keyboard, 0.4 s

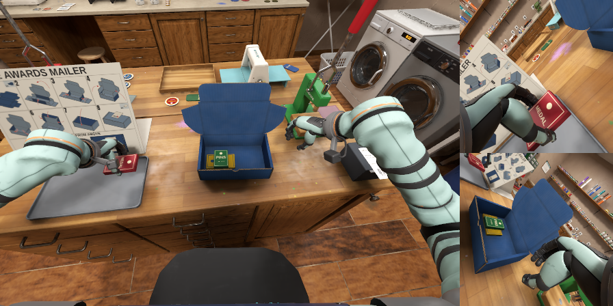R 183 380 319, -7 99 12, -55 -13 82, 26, tips 13 20 104, 18 59 105, 4 59 105. L -318 433 283, 0 100 0, 15 0 -99, 51, tips 13 -5 105, 17 -68 105, 3 -69 105. Base. Head -1 49. Camera 531, 0 81 59, 100 0 0

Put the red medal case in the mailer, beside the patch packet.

L> d89 r5 w26 e1 x14
